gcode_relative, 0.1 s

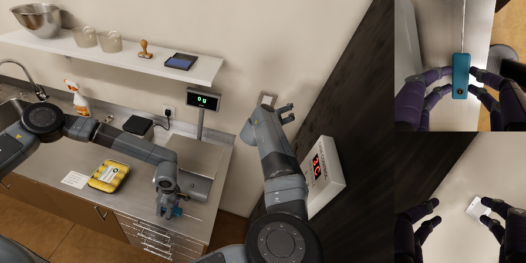R 885 -543 415, 90 -37 -24, 15 77 -61, 89, tips 22 -54 176, 22 54 176, -22 54 176, -22 -54 176. L 480 -187 50, 0 0 -100, -100 0 0, 33, tips 22 27 175, 22 -25 175, -22 -26 175, -22 26 175. Camera 112 -382 938, 70 18 -69, 30 -95 6

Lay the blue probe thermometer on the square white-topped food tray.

T1 G91 G1 X0.0 Y0.0 Z0.0 A0.0 B0.0 C0.0 S89.4
T2 G91 G1 X3.5 Y20.3 Z9.9 A0.0 B0.0 C0.0 S17.6
